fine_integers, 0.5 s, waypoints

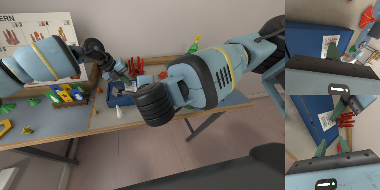R 508 -67 114, 82 -3 -58, 57 -3 82, 40. L 601 -17 71, -3 -56 -83, -4 -83 56, 0. Base. Camera 225 -15 392, 66 -12 -74, -19 -98 0
50772,-6652,11422,16813,15983,8367,4024,60106,-1653,7119,25453,-661,-210,0,0,0,0

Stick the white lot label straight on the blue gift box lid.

50446,-8244,12335,16849,15881,8354,4023,58079,-1562,7294,25447,-671,-227,0,15,3,0
